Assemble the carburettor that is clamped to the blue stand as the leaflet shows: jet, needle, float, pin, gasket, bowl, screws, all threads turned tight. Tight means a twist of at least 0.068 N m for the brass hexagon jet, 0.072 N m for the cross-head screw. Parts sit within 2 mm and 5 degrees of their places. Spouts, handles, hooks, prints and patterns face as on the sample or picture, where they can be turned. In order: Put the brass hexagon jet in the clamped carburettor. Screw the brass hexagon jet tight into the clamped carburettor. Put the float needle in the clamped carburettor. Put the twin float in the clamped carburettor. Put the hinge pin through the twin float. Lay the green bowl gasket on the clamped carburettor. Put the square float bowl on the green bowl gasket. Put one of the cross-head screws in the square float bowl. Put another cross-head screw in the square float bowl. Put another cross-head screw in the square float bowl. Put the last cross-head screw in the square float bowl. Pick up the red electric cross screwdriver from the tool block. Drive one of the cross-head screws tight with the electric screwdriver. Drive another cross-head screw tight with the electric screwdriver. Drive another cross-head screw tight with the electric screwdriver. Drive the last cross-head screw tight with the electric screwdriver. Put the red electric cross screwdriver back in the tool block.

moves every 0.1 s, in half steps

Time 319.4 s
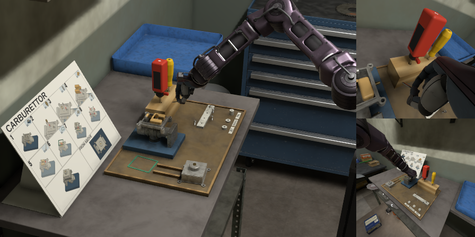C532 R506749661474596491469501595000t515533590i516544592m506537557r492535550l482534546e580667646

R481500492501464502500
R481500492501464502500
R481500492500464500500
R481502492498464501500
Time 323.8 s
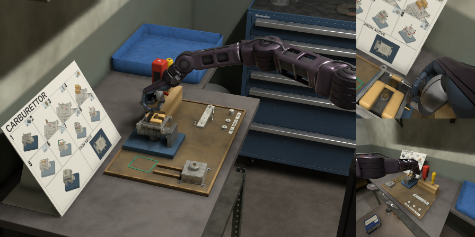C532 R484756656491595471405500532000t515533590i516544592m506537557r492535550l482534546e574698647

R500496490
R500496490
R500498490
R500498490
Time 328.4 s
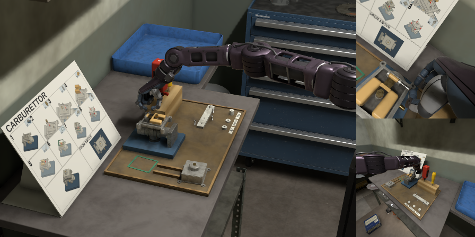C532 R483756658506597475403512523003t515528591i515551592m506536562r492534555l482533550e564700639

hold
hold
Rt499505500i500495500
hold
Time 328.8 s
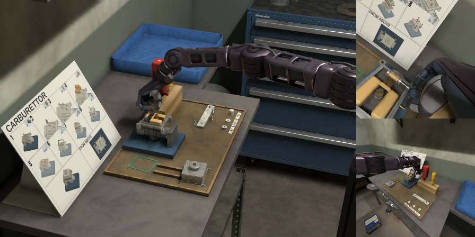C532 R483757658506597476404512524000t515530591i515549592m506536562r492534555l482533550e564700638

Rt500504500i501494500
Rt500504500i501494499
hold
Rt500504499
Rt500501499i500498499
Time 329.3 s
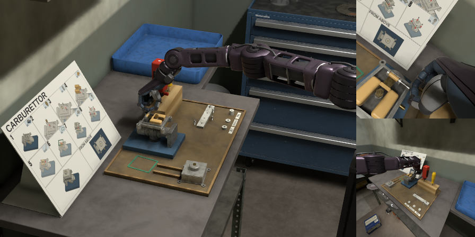C532 R483757658506597476404512524000t514534591i516544592m506536562r492534555l482533550e564700638

Rt501502498i501496498m500500498r500500498l501500499
Rt501502498l501500498
Rm500500497r500500497
R505498494l500500498
R506496491m500500498
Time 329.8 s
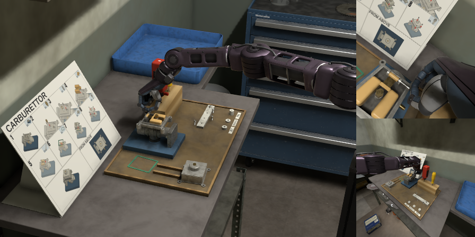C532 R483757658506597476404512524000t515534590i517542592m506536559r492534552l482533548e564700639

R507496490m500501498r499501499l500501499
R504496489l500501499
R502496489r500501499
R500496487t500502499i500498498
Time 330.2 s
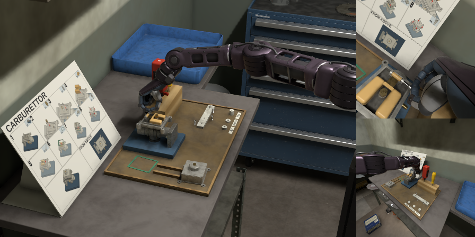C532 R483757657506597476404512524000t515534590i517542592m506537557r491534551l482534546e565699640

R499498486
R500498487t500505497i500496497
R500498487t501507496i501493496m500500498r500501498l500500499
R500498487l500500498
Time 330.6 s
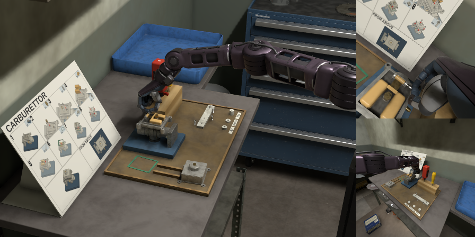C532 R483756655506597476404512524000t514534590i516542591m506537557r492535551l482534546e565699640

R500498487m500500498r500500498
R500498487m500500498r499500498l500501498
R500498490m500500498
Rt501506497i501495497m500500498
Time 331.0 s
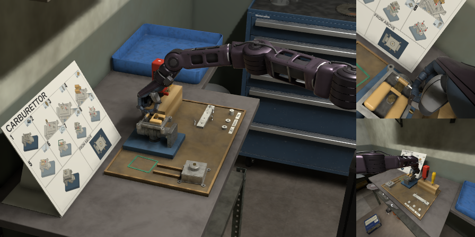C532 R482756654506597476404512524000t514534590i516542591m506537555r492535548l482535544e565698640

Ri501494497m500501498r500501499l500500499
Rt501507497
hold
Rt502509495i501492495
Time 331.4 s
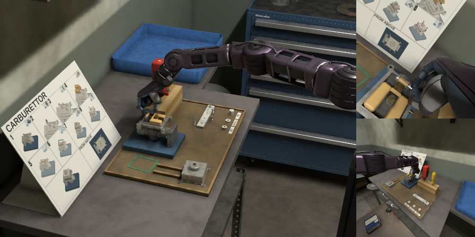C532 R482756654506597476404512524000t514534590i517542591m506538552r491536547l481535543e565698640

R506494498t503514491i502488491m500499501
R508488501t504516489i503486489
R511474502t503515491i503487490
R514462495t503512493i502489493
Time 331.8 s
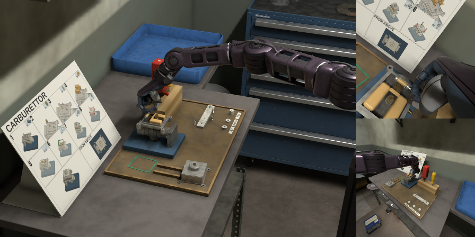C532 R482755654506597476404512524000t514535590i516542591m506537553r491536547l481535543e566697641

R512458479506504501500t502503504i500497504m500500502r500500501l501500501
R506466458511508502500t500481515i497522515m500500504r500497503l500499503
R499474428520516503500t496465514i496542513m499501506r500498507l501497505
R494480405526520505500t499463508m499500505l501498506
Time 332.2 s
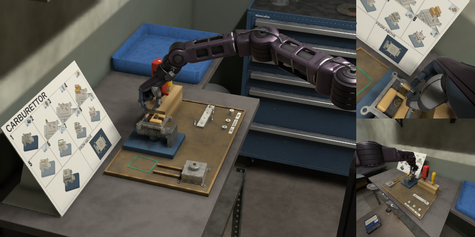C532 R483748648504598482405509529018t513519605i513562606m506537557r492534550l482533546e569687643

R494492389526520505500t500475500i500524499m500500505
R493506390524518505500t501487498i500508498m500499504r500500502
R490530403515514504500
R487552420510508503500r500500501
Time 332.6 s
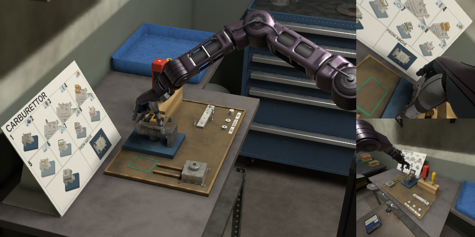C532 R481749628500600498409501541054t513493604i513584605m505537562r492534555l482533550e562674634

R487566440503504500500
R490566453
R494562469
R498556484
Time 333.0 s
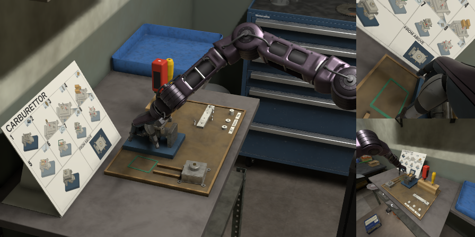C532 R479762619500600500409500542055t512492604i512584605m505537563r492534555l482533550e555681627

R501550494
R502540499
R503524498
hold
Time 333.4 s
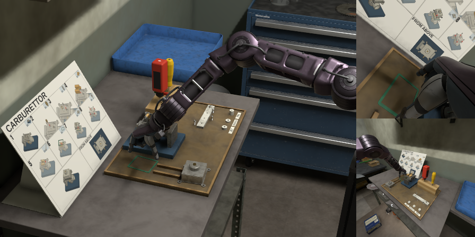C532 R479770618500600500409500542055t512492604i512584605m505537563r492534555l482533550e552685624

hold
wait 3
R502498499
R501498502
hold
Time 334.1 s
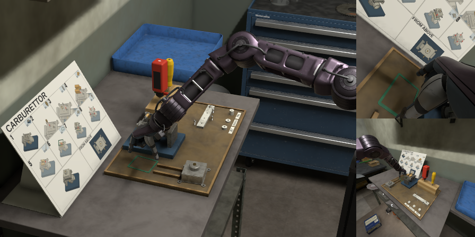C532 R479770618500600500409500542055t512492604i512584605m505537563r492534555l482533550e552685624

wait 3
Ri500502499
Rt500499500i500503499
Rt500498499i500504498
Rt500497499i500505498
hold
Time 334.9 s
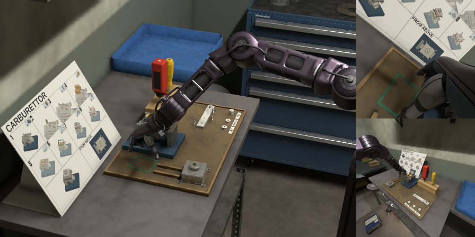C532 R478770619500600500409500542058t512490603i512585605m505537563r492534555l482533550e552685624

hold
hold
hold
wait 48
R503512498t500503501i500501500
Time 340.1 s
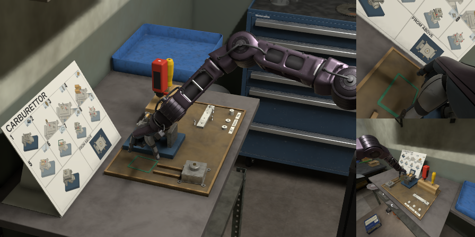C532 R478770619500600500409500542059t512489603i512585605m505537563r492534555l482533550e552685624

R503524498
R502530499503500500500
R502526499
R502520499
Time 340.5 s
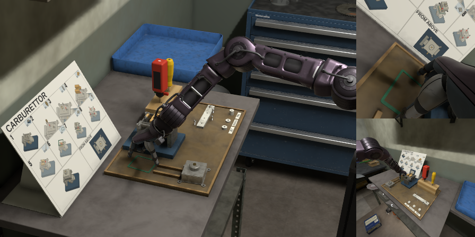C532 R478776619500600501409500542056t512492604i512586605m505537563r492534555l482533550e550687622

R503518498
hold
R503504498
hold
R503500498t499506500i500495500
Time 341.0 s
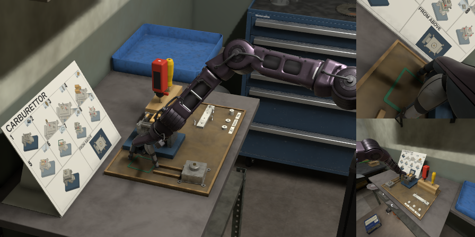C532 R478778619500600501410500543056t513492604i512586605m505537563r492534555l482533550e550689621

hold
Rt499506500i500495500
Rt499505500i500495500
Rt500506500i500494500
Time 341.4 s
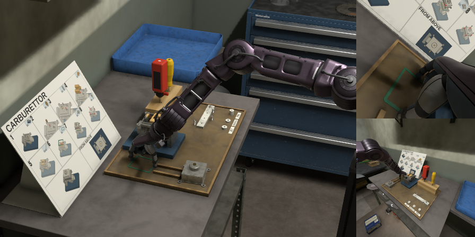C532 R479778619500600501409500543045t512500604i512578605m505537563r492534555l482533550e550689621

Rt500506500i500494500
Rt500506500i500494500
Rt500505500i500494500
Rt500501500i500498500
Rt500506500i500494500m500500499r500500499
Rt501508500i501491500m500500497r500500497l500500498
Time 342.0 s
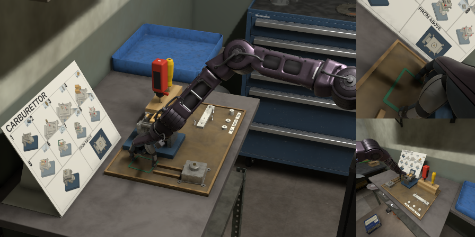C532 R479778619500600501409500542039t512503604i512574605m505537562r492534555l482533550e550689621

hold
Rm500500497l501500498
Rm500500497r500500498l501500498
Rr500500498
hold
R502496499m500500497r500500498l500500498
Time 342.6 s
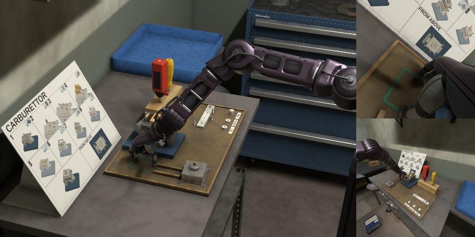C532 R479778619500600501409500542039t513503604i513574605m505537557r492534551l483533546e550689621

R502490499
R503486498
R503484498t500509500i500492500m500501498r500501499l500501499
R503486498t500508500i500493500r500501499
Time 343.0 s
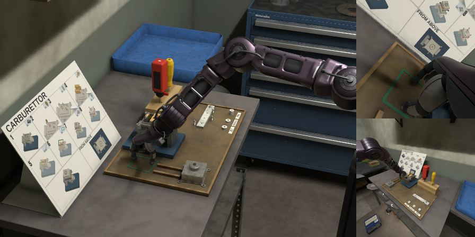C532 R479775619500600501409500543025t513513604i513564605m505537554r492534549l482533545e550688622

Rt499503500i499496500m500500508r500500506l500500505
Rt499503500i499496500
R502498499t499503500i499496500
Rt500504500i500496500
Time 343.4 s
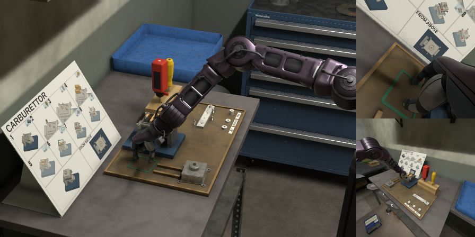C532 R479775619500600501409500542018t512517604i512558605m505537562r492534555l482533550e550687622

Rt500504500i500495500
Rt500504500i500495500
Rt500504500i500495500
Rt500504500i501495500
